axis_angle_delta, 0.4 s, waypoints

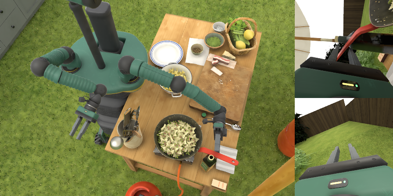R 533 62 374, 95 -25 -21, -27 -96 -11, 35. L 413 773 217, 98 3 18, 17 18 -97, 36. Base. Camera 848 629 1572, -44 -19 -88, -24 97 -9

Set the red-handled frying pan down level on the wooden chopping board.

right position: 0.0 0.0 0.0
left position: 1.2 0.1 0.2; rotation: -0.42 -0.27 0.87 0.1
base: 0.0 0.0 0.0
